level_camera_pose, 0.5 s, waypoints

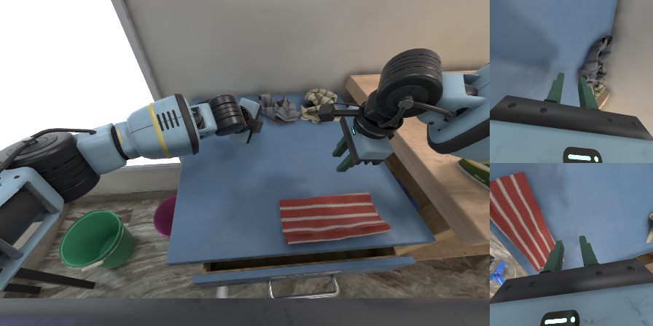R 226 349 282, -2 99 14, 0 -14 99, 31. L 39 404 471, 40 66 63, 33 -75 57, 28. Base. Head 0 52. Camera 572, 0 79 62, 100 0 0
R556587321498599514500486599031 L510601368540566563533425557028 B500500500 E500500

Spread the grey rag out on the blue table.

L515604373545562564535422551028
